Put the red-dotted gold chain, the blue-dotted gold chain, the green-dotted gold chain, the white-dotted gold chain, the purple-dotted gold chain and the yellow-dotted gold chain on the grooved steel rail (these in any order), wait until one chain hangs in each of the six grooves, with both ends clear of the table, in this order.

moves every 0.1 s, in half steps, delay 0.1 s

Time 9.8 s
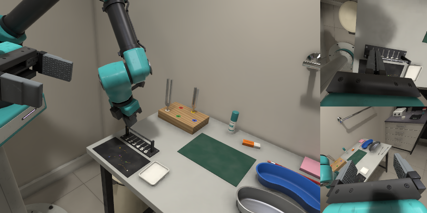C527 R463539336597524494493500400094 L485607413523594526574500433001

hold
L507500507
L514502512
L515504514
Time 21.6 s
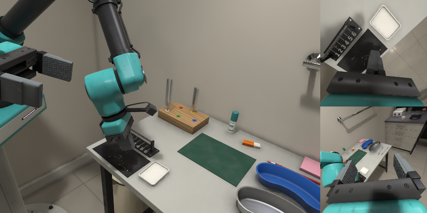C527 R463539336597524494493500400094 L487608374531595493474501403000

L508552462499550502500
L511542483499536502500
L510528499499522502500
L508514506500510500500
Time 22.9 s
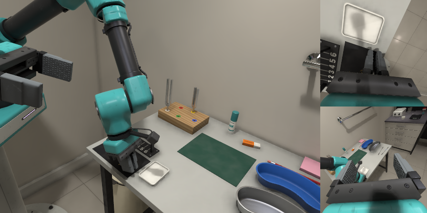C527 R463539336597524494493500400094 L489619369526595484447500415008

L500508500
L500506500
hold
hold
L500502500500500500497
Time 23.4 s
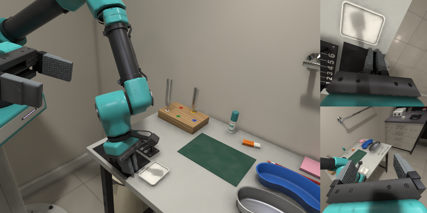C527 R463539336597524494493500400094 L489620369526595484447500415008

hold
hold
hold
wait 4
L502486504500496500500
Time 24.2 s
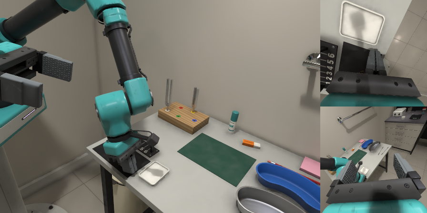C527 R463539336597524494493500400094 L489620369526595484447500415001

L503470507501486498500
L505458518501468498500
L506456530501450498500
L509462542501440498500
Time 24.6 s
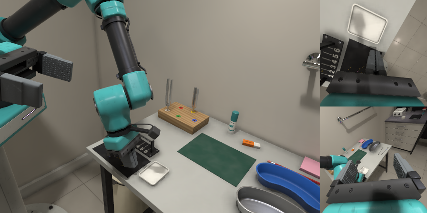C527 R463539336597524494493500400094 L490613372529595489463501407001

L506474545501438498500
L509482549499438497500
L509490549501440496500
L507494550501440498500
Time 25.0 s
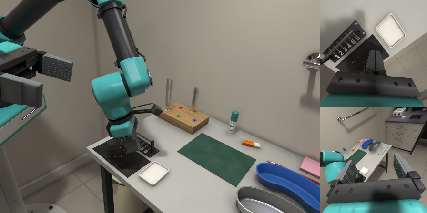C527 R463539336597524494493500400094 L491608382532595503508500400001

L509494552501438498500
L511496553501440498500
L511498553501440498500
L513498549501448498500
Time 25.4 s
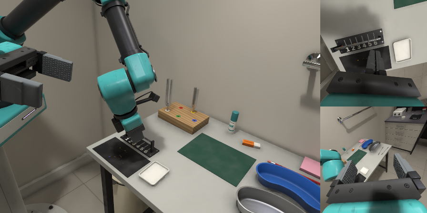C527 R463539336597524494493500400094 L493607394529594518552500414001

L514498545501456498500
L511500534501470498500
L509502523501486498500
hold
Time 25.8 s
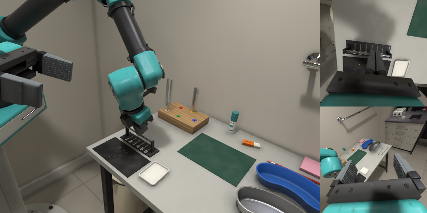C527 R463539336597524494493500400094 L496607402524594525574500432001

hold
L500500500500500500500
hold
hold
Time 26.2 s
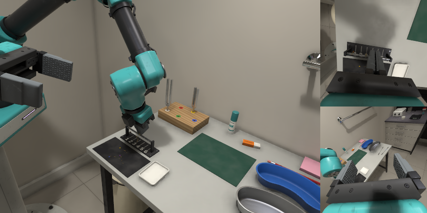C527 R463539336597524494493500400094 L496607403524594526574500433001

hold
hold
hold
hold
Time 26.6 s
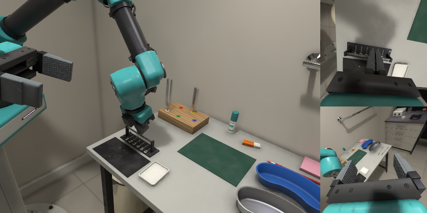C527 R463539336597524494493500400094 L496607403524594526574500433001

hold
hold
hold
hold
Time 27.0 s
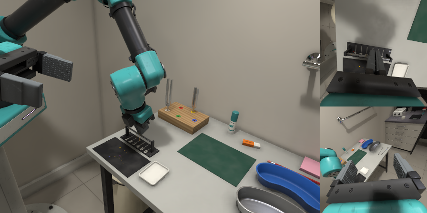C527 R463539336597524494493500400094 L496607403524594526574500433001

hold
hold
hold
L506502506
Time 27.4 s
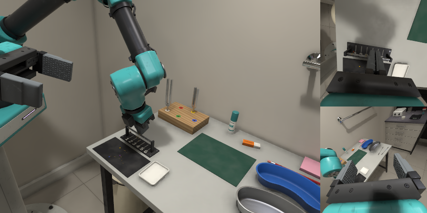C527 R463539336597524494493500400094 L496607403524594526574500433001

L511504512
L515508514
L511512512
L507514507
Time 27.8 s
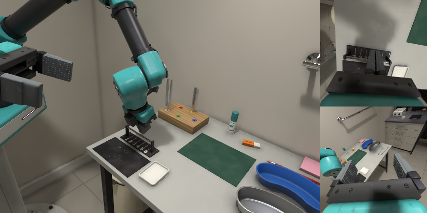C527 R463539336597524494493500400094 L499608406524594526574500433001

L502514501
L500510500
hold
hold
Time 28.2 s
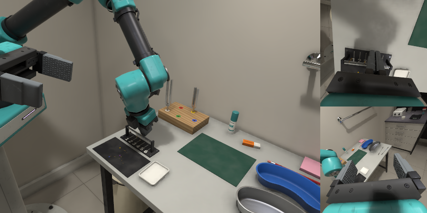C527 R463539336597524494493500400094 L499610406524594526574500433001

hold
hold
hold
hold
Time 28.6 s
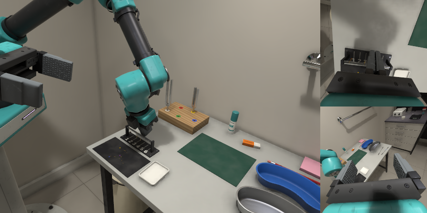C527 R463539336597524494493500400094 L499610406524594526574500433001

hold
hold
hold
hold
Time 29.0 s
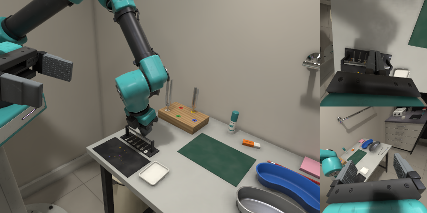C527 R463539336597524494493500400094 L499610406524594526574500433001

L500500500500500500508
hold
hold
hold
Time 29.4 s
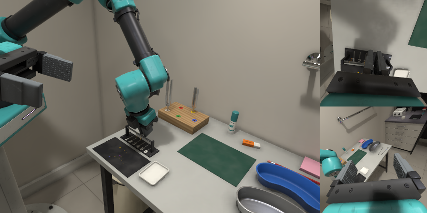C527 R463539336597524494493500400094 L499610406524594526574500433008

hold
hold
hold
hold
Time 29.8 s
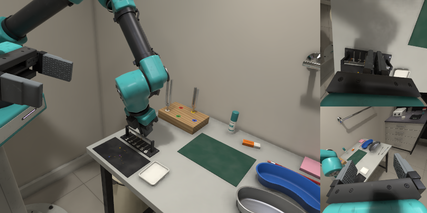C527 R463539336597524494493500400094 L499610406524594526574500433008

hold
L498484499
L494466494500504500500
L487454477499522502500
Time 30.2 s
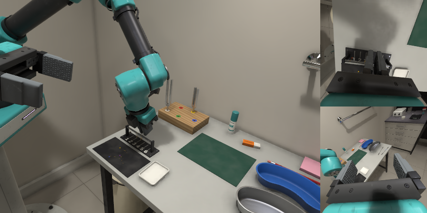C527 R463539336597524494493500400094 L498607406524594526574500432008

L477456459499542502500
L474472449499556502500
L470490444501564503500
L471504445501566503500
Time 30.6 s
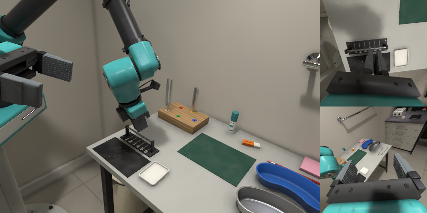C527 R463539336597524494493500400094 L493601395530594515543501409008

L471510445499566502500
L474516449499564502500
L475520450499564502500
L477530451499564502500
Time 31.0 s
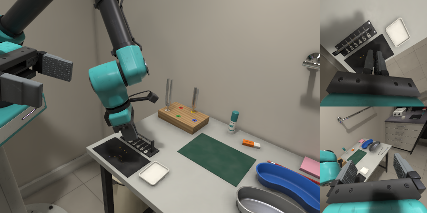C527 R463539336597524494493500400094 L487604384533594499495501400008

L478538454499564502500
L484546463501562503500
L494550477501558503500
L503544492499544502500
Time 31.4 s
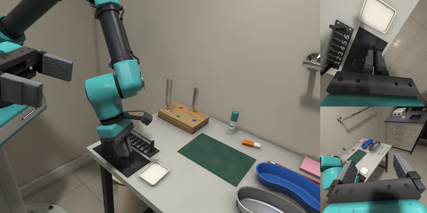C527 R463539336597524494493500400094 L484613376527595485450501413008

L508528503497526501500
L507514504499512502500
hold
hold
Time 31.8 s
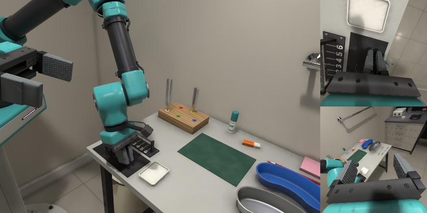C527 R463539336597524494493500400094 L485617376525595482440500420008

hold
L500506500
L500512500
L500514500
L500510500
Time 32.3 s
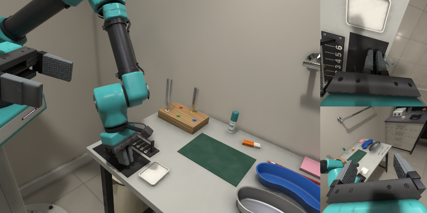C527 R463539336597524494493500400094 L485619376525595482440500420008

hold
L500502500
hold
hold
L500500500501500498497
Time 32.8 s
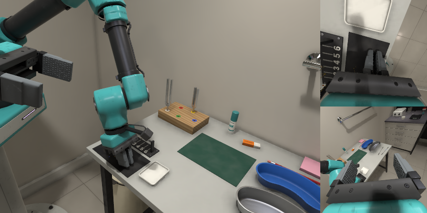C527 R463539336597524494493500400094 L485620376525595482440500420008

hold
hold
hold
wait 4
L502486501500492500500
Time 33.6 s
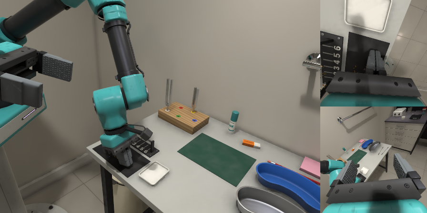C527 R463539336597524494493500400094 L485620376525595482440501420001

L504470505500482500500
L507460512498464499500
L512460518499446497500
L518462524501438498500
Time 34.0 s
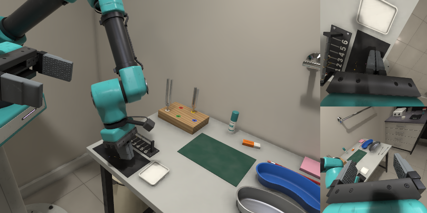C527 R463539336597524494493500400094 L487612379530595488463500407001

L519472529501438498500
L520480532501438498500
L521488533501440498500
L522494536501440498500
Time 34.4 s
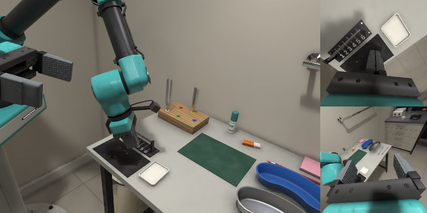C527 R463539336597524494493500400094 L491607385533594504508501400001

L522496536499438497500
L520496535499438497500
L521496538501438498500
L521498538501442498500
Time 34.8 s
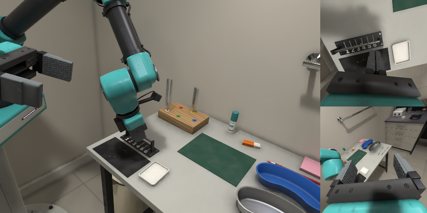C527 R463539336597524494493500400094 L496606394529594518553500415001

L522500536501450498500
L518500527501466498500
L514500519501482498500
L506500509500494500500
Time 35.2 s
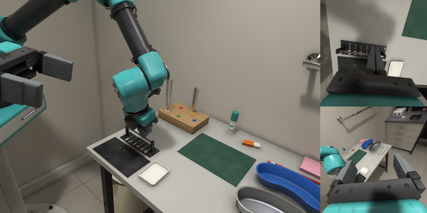C527 R463539336597524494493500400094 L499606400524594526574499433001

hold
L500500500
hold
hold
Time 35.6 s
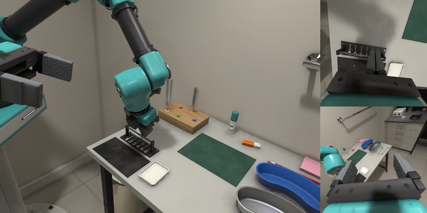C527 R463539336597524494493500400094 L500606400524594526574500433001

hold
L506502506
L511502512
L513506516
L512508515
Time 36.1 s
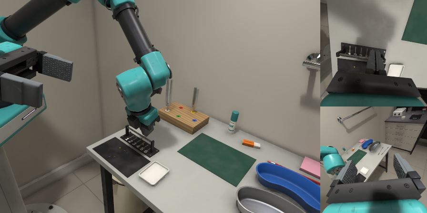C527 R463539336597524494493500400094 L501607402524594526574500433001

L508514510
L504518505
L502520501
L503518499
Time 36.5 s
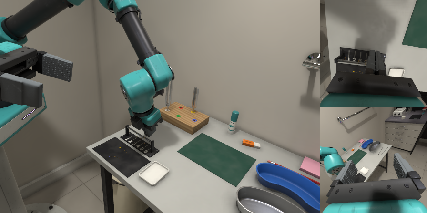C527 R463539336597524494493500400094 L503610404523594526574500433001

L501510498
hold
hold
hold
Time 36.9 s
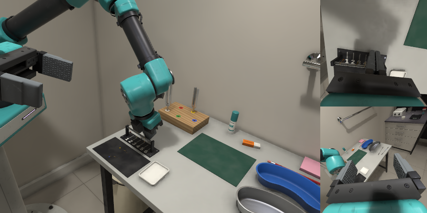C527 R463539336597524494493500400094 L503612404524594526574500433001

hold
hold
hold
hold
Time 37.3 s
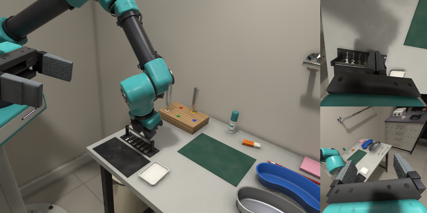C527 R463539336597524494493500400094 L503612404524594526574500433001

hold
hold
hold
hold
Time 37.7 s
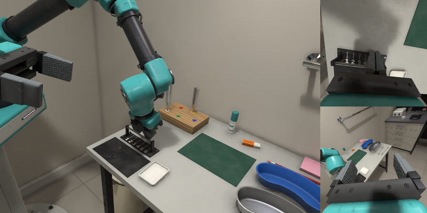C527 R463539336597524494493500400094 L503612404524594526574500433001

hold
hold
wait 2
L500500500500500500508
hold
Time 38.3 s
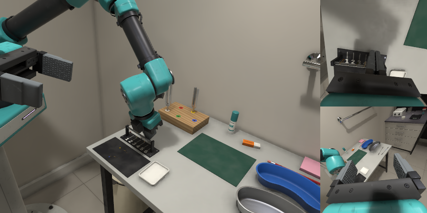C527 R463539336597524494493500400094 L503612404524594526574500433001

hold
hold
hold
hold
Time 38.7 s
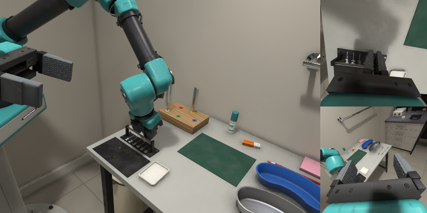C527 R463539336597524494493500400094 L503612404524594526574500433007

hold
hold
L500498500500500500493
L498484499
L495468497500502500500
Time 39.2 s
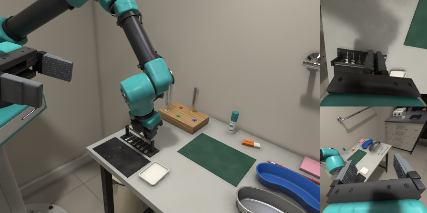C527 R463539336597524494493500400094 L503611404523594526574500433000

L485452483500516500500
L473446468499532502500
L461462453499546502500
L453488445499556502500
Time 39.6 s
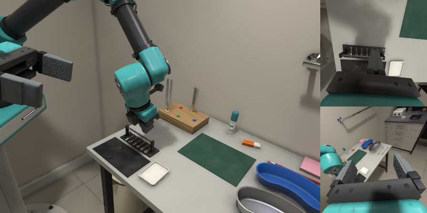C527 R463539336597524494493500400094 L499601399527594521562500422000

L449508443501562503500
L449520447501562503500
L451534451498562503500
L456544457498560503500
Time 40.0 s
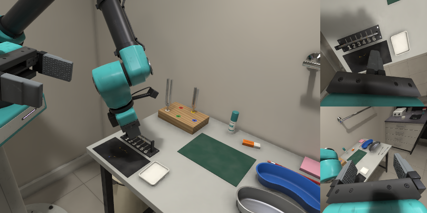C527 R463539336597524494493500400094 L488604386532594507521500402000

L468552472499554502500
L483552489499542502500
L497544501499528502500
L506528506500518500500
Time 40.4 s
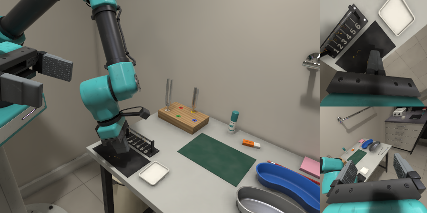C527 R463539336597524494493500400094 L482615381531595495485500401000

L506512506
hold
hold
hold
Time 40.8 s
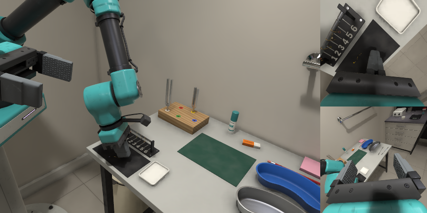C527 R463539336597524494493500400094 L483617382531595493479500402000

L502504501501500503510
L502508501501500503509
L503510499
L501510498
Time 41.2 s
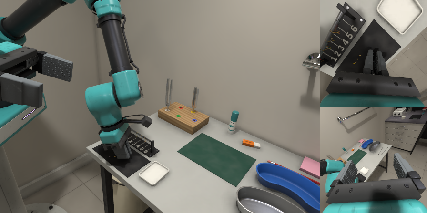C527 R463539336597524494493500400094 L483618382530595494479500402008

L500510500
L498508499
hold
hold
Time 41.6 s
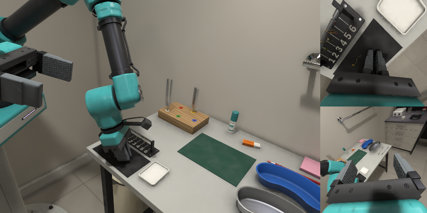C527 R463539336597524494493500400094 L483620382530595494479500402008

L500502500500500500497
hold
hold
hold
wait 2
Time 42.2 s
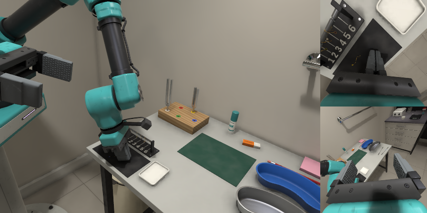C527 R463539336597524494493500400094 L483620382530595493479500402001

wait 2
L501484506501492498500
L502464511501480498500
L503450521501462498500
L507450536501444498500
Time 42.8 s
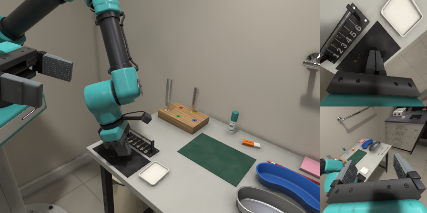C527 R463539336597524494493500400094 L484613385531595499495500400001

L507460550501434498500
L509476559501432498500
L510488562502434497500
L511492563502434497500
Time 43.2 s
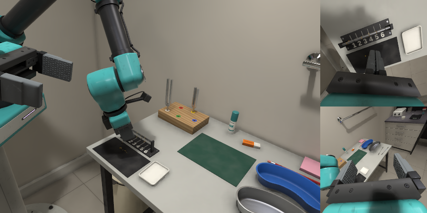C527 R463539336597524494493500400094 L485607397530594515543500410001

L514496559501440498500
L517498554501452498500
L515498539501470498500
L511500527501484498500
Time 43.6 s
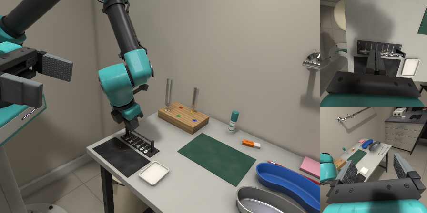C527 R463539336597524494493500400094 L488607408524594525573500431001

L506500513
hold
L500500500500500500500
hold
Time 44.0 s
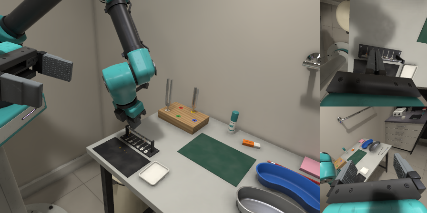C527 R463539336597524494493500400094 L489607410523594526575500433001

hold
hold
hold
hold
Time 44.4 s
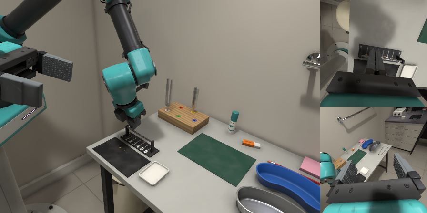C527 R463539336597524494493500400094 L489607410523594526575500433001

hold
hold
hold
hold
